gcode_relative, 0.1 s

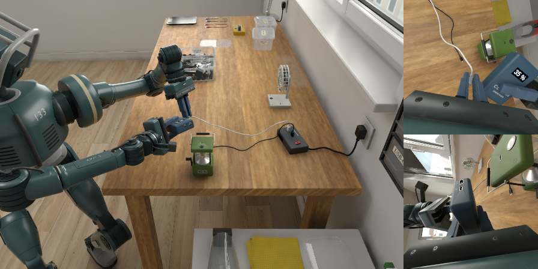R 332 398 152, -24 96 -14, 37 -4 -93, 30. L 309 466 148, 37 -5 -93, 26 -95 16, 10. Camera 1038 -123 761, -60 53 -60, 69 73 -3

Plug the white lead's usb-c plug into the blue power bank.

T1 G91 G1 X-0.1 Y0.0 Z0.0 A0.0 B0.0 C0.0 S0.0
T2 G91 G1 X16.7 Y5.8 Z6.6 A0.0 B0.0 C0.0 S0.0
